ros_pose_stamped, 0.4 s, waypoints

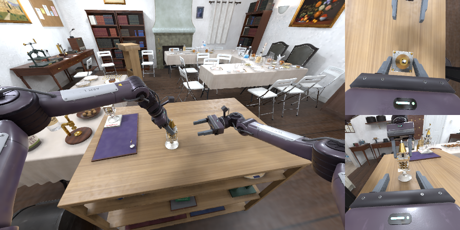R 601 -120 122, -15 97 -18, 99 15 -1, 74. L 584 23 134, 8 -49 -87, -99 -17 0, 58. Base. Camera 144 2 556, 79 2 -61, 3 -100 0
right_pose: {position: {x: 0.6009, y: -0.1202, z: 0.1217}, orientation: {x: -0.501, y: -0.580, z: -0.416, w: 0.488}}
right_gripper: {position: 0.0740}
left_pose: {position: {x: 0.5840, y: 0.0228, z: 0.1342}, orientation: {x: 0.739, y: -0.622, z: 0.196, w: 0.166}}
left_gripper: {position: 0.0578}
base: {forward: 0.0000, left: 0.0000, turn_left: 0.000}

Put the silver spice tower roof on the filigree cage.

right_pose: {position: {x: 0.6007, y: -0.1202, z: 0.1218}, orientation: {x: -0.502, y: -0.581, z: -0.415, w: 0.488}}
left_pose: {position: {x: 0.5839, y: 0.0242, z: 0.1336}, orientation: {x: 0.739, y: -0.623, z: 0.196, w: 0.165}}
left_gripper: {position: 0.0748}
base: {forward: -0.0001, left: 0.0001, turn_left: 0.000}
